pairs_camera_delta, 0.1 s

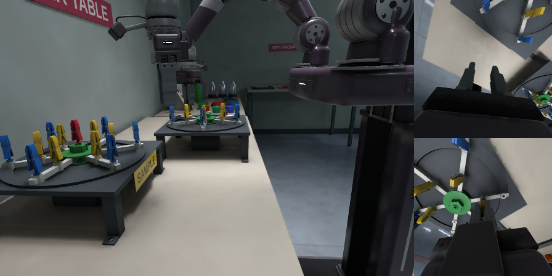R -70 -139 966, 4 96 27, -81 -13 57, 11. L -82 -83 523, 4 96 27, -29 -25 92, 36. Base. Camera 291, -3 -96 -27

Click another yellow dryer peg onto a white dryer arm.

R: position x=+0 y=+1 z=+0 rotation rx=+0.0 ry=+0.5 rz=+0.1 grip=-11 | L: position x=+0 y=+0 z=+0 | base forward=+0 left=+0 turn_left=+0.0
